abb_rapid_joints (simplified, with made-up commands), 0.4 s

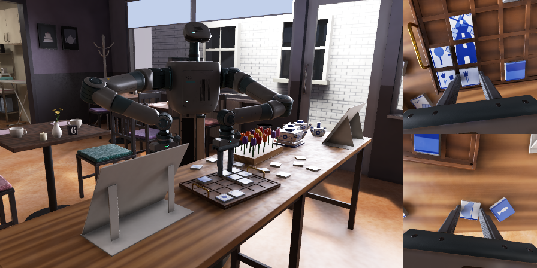R joints 86 54 -113 121 -107 69 52, 481 -283 757, 0 0 -100, 33 -94 0, 51. L joints 74 16 -93 99 73 -86 105, 542 -8 770, 0 0 -100, 35 -94 0, 51. Torso joints 667. Base. Camera 1804 -591 1276, -91 33 -23, 34 94 1
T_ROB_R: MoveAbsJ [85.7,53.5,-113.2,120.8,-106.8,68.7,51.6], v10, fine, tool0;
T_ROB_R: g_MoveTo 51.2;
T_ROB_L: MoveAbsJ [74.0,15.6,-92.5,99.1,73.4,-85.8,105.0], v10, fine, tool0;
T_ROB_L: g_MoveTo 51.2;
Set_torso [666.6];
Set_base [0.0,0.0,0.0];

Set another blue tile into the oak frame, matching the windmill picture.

T_ROB_R: MoveAbsJ [85.8,53.5,-113.2,120.8,-106.7,68.7,51.6], v10, fine, tool0;
T_ROB_R: g_MoveTo 42.2;
T_ROB_L: MoveAbsJ [73.8,15.5,-92.7,98.9,73.3,-85.6,105.0], v10, fine, tool0;
T_ROB_L: g_MoveTo 61.2;
Set_base [0.0,-0.1,0.0];
